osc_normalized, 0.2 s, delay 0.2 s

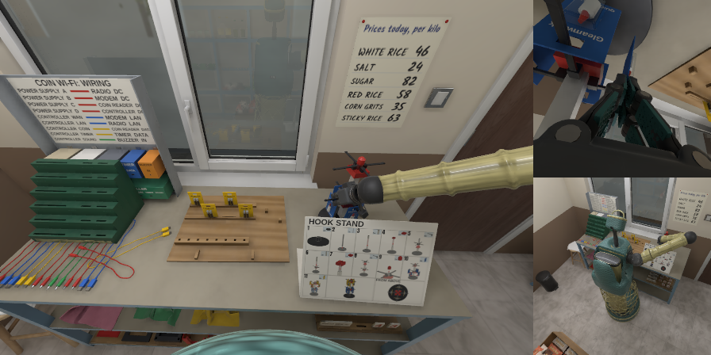R 711 -279 190, 60 15 -79, -21 98 2, 1. Base. Camera 136 1 773, 78 1 -63, 1 -100 0

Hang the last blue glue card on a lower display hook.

[-0.002, 0.001, 0.001, 0.000, 0.000, 0.000, 0.71, 0.000, 0.000, 0.000]
